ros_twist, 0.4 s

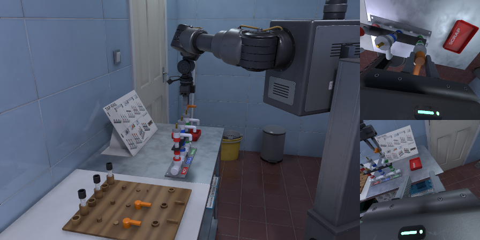R 604 -215 294, 66 67 -35, 71 -70 0, 48. L 655 241 262, 0 0 -100, 83 -57 0, 27. Camera -646 788 682, 88 -35 -33, -37 -93 -1

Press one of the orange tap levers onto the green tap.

right_twist: {linear: {x: 0.000, y: 0.000, z: 0.000}, angular: {x: 0.00, y: 0.00, z: 0.00}}
right_gripper: {position: 0.048}
left_twist: {linear: {x: 0.000, y: 0.000, z: -0.024}, angular: {x: 0.00, y: 0.00, z: 0.00}}
left_gripper: {position: 0.000}
